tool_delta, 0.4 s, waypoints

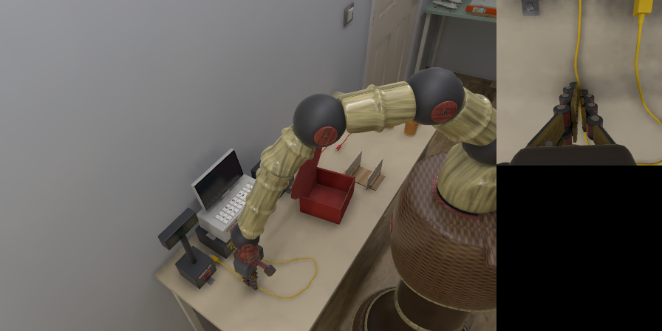R -131 1108 589, -5 100 3, 58 0 82, 2. Base. Camera 1954, -9 69 72, 99 13 0

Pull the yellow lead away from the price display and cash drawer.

R430488496499500501498 B500500500
